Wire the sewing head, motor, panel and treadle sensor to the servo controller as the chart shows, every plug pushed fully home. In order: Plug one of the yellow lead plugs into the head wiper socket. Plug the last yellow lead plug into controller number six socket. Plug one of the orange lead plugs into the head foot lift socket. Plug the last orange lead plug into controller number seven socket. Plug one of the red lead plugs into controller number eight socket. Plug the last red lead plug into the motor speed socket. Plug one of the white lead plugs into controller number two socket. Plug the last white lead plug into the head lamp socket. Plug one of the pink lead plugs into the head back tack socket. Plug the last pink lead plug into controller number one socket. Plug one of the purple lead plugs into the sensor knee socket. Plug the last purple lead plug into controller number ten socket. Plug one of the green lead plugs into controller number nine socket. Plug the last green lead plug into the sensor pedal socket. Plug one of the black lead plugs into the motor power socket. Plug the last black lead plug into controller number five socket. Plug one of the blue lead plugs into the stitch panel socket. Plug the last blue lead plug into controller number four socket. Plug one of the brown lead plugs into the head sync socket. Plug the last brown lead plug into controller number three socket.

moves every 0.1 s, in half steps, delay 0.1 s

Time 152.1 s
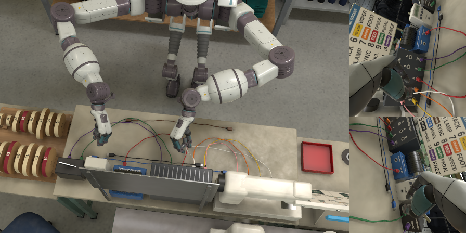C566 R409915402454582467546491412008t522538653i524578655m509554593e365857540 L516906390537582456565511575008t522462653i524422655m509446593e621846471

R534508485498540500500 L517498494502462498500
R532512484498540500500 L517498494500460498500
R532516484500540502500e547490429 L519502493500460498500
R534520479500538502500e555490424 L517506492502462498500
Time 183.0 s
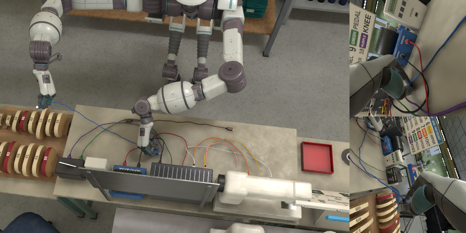C566 R346880435455582465550491414002t520542654i524574656m509554584e352868583 L477934397550582470539510592001t521457653i524426655m509446586e569858460

L492462503t501498500i501503499m500500496e499478504
L496480503m500499498e496486503
L498496500502500500500e500492502
Li500502499
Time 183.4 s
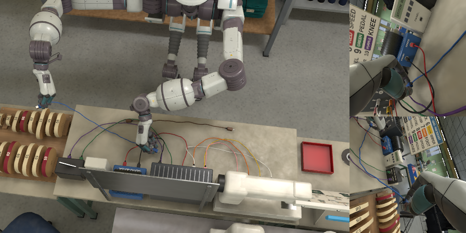C566 R346880435455582465550490414002t520542654i524574656m509554584e352869583 L476931398550582470539510592003t521459653i524426655m509446583e568855460

hold
Lt500496499i500503499
hold
hold
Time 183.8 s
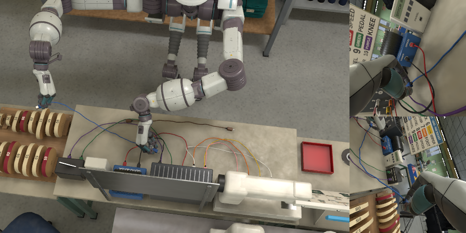C566 R346880435455582465550490414002t520542654i524574656m509554584e352869583 L476930398549582470539510592002t521458653i524425654m509446583e568855460

hold
R506524499500498500500t501508498i501493498m500500499 L503480510500502500500t501494498i501506499
R512550498500496500500m500501498 L509458519500504500500m500499498
R522576497500492500500t502509497i501492497m500501497 L512432529500510500500t501493498i501507498m500499497
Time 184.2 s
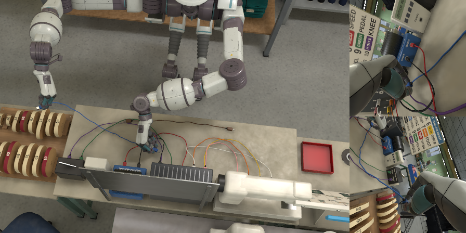C566 R348885435456582465551491414002t520542654i524574655m509555583e352870584 L477927400549582470540510591002t521457653i524425655m509445583e570853461

R532590496498488500500m500501497 L517418534500514500500t501494499i501506498e548446512
R548598494500484500500i501493498 L521410538502520500500i501507498m500500498e561438516
R556592493500480500500i501492498m500500498 L525412537502526500500t501492498i501508498e575444518
R567574489500474498500t501508498i501493498 L531426534502532500500t501490497i501510497m500500499e585458519
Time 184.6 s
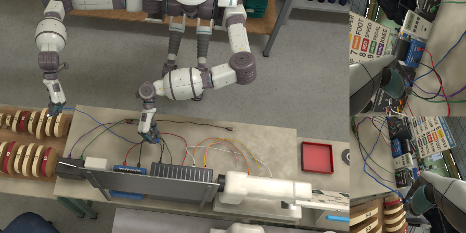C566 R356904434459582460560491420002t520543653i524574655m509556580e352872586 L480909407544582463553510584002t521458653i524426655m509445580e582842464

R573554486500470498500t501509497i501491497 L532440528502536500500t501488497i502511497e591468520
R575528484500468500500t501511497i501489497 L531454522502538500500t501487496i502513496
R573510484500468500500t502512496i502488496 L532468514504538499500t501486495i502514495m500500499
R572500482500470498500t502514496i502487496 L531482508504538499500
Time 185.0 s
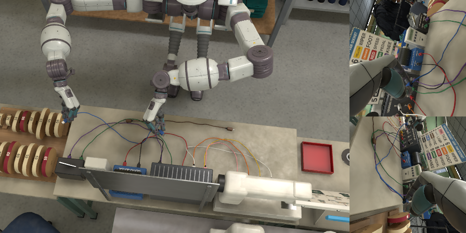C566 R372911430469582452575491435001t520543653i524574655m509556579e352873582 L486899412534582453573509568001t520457653i524426655m509445579e600837467

R572494480500470498500t502512497i502488497 L531488502504538501500t502487496e583508519
R572494476500470500500t503514496i502487496 L530492496504540501500
R571496472500468500500t503512496i502488496 L529492490502540500500
R570500467500468498500t502508498i501493498m500500499e509492442 L528494482502540500500
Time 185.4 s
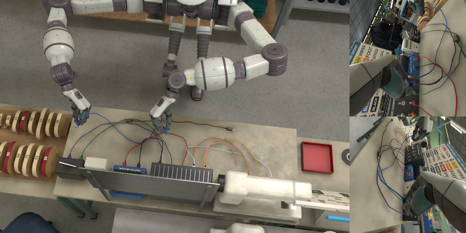C566 R387910425480582446588490453001t520543653i524573655m509556579e353873574 L491897411520582447589508545001t520457653i524427654m509445579e616839471

R569504461502470498500t502509498e512492438 L527496474504538499500
R568508451500470500500t502511497i501491497e516492425 L525496462504538501500
R567510441500470500500t502512497i501489497 L524498450504540501500
R563516429500470500500t503513496i502488496 L522502435502538502500
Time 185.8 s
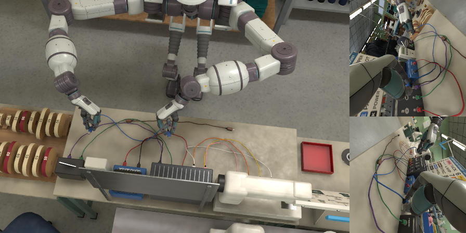C566 R402911416492582443596490473002t520543653i524574655m509556578e356871559 L496896405505583445598506519001t520457653i524427654m509445579e626843474

R560520419500472500500t502515495i502486495 L520506421502536502500e507534493
R547522415500478500500t503516495i503485495 L513512418502530502500e490540483
R534518419500484500500 L508512422502522502500e483546480
R520514437500490500500 L502512439500514500500e477536481
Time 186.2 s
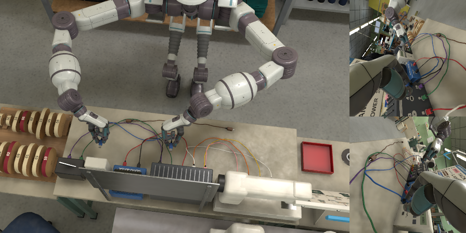C566 R413916399502582443599490489001t520543653i525573655m509556578e364873538 L498897389493584446600507498001t520457653i524427654m509445579e625851472

R510510456 L500510456
R501504478 L499502478498502500500
R499498492498500500500t503511497i501490497
Rt503508498i500494498 Lt502490498i501508498
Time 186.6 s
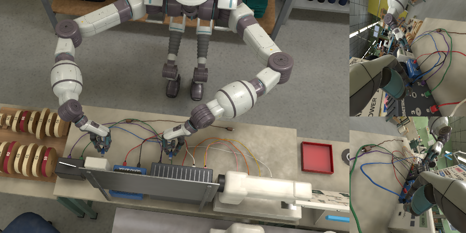C566 R414917392504582443599490492001t520543653i525573655m509556578e368874532 L498898383491584446600507495001t520457653i524427654m509445579e622854470

L500500500t502494499i501505499
Rt502508498i500493498
Rm500500501
hold
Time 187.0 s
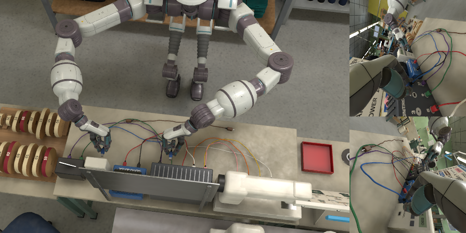C566 R414917392504582443599490492002t521543653i524574655m509555579e368875532 L498898383491584446600507495002t520457653i524425655m509445579e622854470

hold
hold
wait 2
R497524494e503504494 L503524492504500501500
R492548487502502500500t502509497i502491497e507514489 L504546485506500503500t501493498i501508498
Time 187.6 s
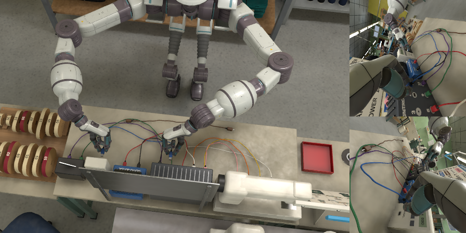C566 R414918392504582443599490492002t520543653i524574655m509555579e368875531 L498899382491584447600507495002t520457653i524425655m509445579e622855469

R491562481t502511497i502489497e510522483 L505560479509502505500t501491497i501509497
R493556481502502498500t502510497i502490497e510522481 L505554477507502505500t501492498
R496536482i501491497 L501536480
R496520486 L500520484i501508498
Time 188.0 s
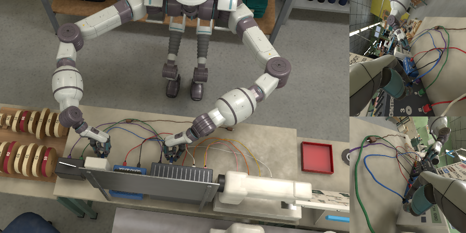C566 R412930388504583444599489490002t520543653i524574655m509556579e370879528 L499910378488586451599511494002t520458653i524426654m509445579e621863468

R497504490500500500500
R499502496 L502502498
hold
hold
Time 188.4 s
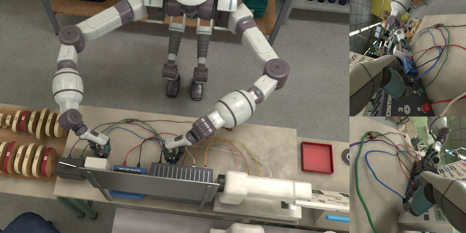C566 R412930387504583444599489490002t520543653i524574655m509556579e371880527 L499911377488586451599511494002t520457653i524426655m509445578e620864467

R500500498500504502500 L500500498498496498500
R499500496501506504500 L497500496496492499500
R499498492 L497500492
R501498490 L498500488
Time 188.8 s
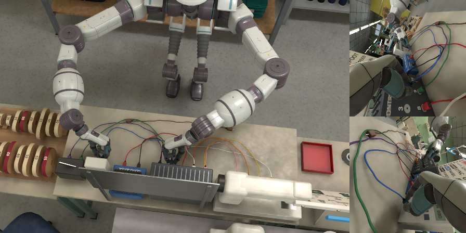C566 R412930386501583444599491488002t520543653i524574655m509556579e371879526 L499911376490585449599510498002t520457653i524426655m509445578e620863467

R500502488 L500504486
R498504486 L498504488
L499500492t501491497i501509497
Rt501512497i501489497 Lt501489496i502511496
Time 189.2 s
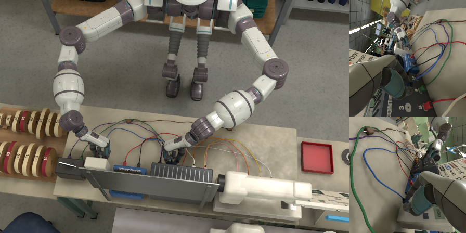C566 R412930385501583444599491488001t521543653i524574655m509556579e372879525 L498911374490585449599510497002t521457653i524426655m509445578e619864467

Rt501514496i502487496 Lt501491497i502509497
Rt501516495i502485495 L499502496t501489497i502510497
Rt501517494i503483494 Lt501487496i501512496
Rt501519494i503481493 Lt501485495i501514495
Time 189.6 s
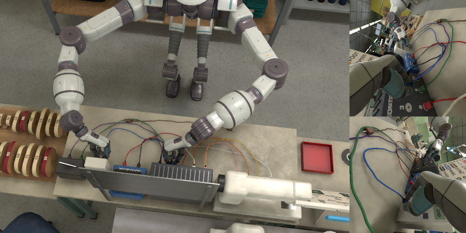C566 R412930385501583444599491488001t521543653i524574655m509556579e372879525 L498911374490585449599510497001t521457653i524427654m509445578e619864467

Rt502520494i504480493 Lt501483495i502516495
Lt502482494i503518494
Ri503480493
R501502496500498500500
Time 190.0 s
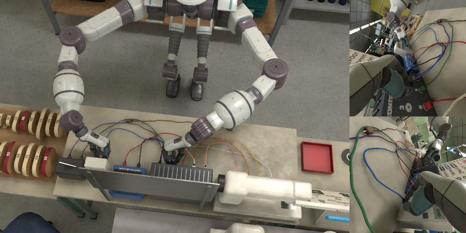C566 R411930385501583444599491488001t521543653i525573655m509556579e372879525 L498911374490585449599510497000t521456652i524427655m509445578e619864467

Rt502521493 Lt502481494i503518493
R499502490t502524491i504477491 L499502490t502478492i504521491
R497504480t502525491i504476491 L498504482i504522491
R497506476 L497506476
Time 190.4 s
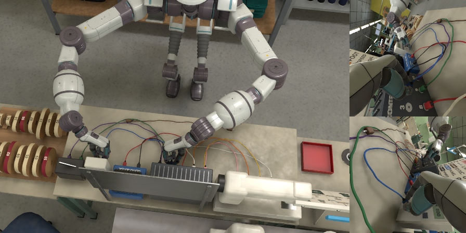C566 R411930383501583445599491489000t521544653i524573655m509556579e373880523 L498911373490585449599510497000t521456652i525428654m509445578e618864466

R497510476 L497510478500502500500
R495512476 L499512480e489504495
L499512480i503521492
Lt503477492
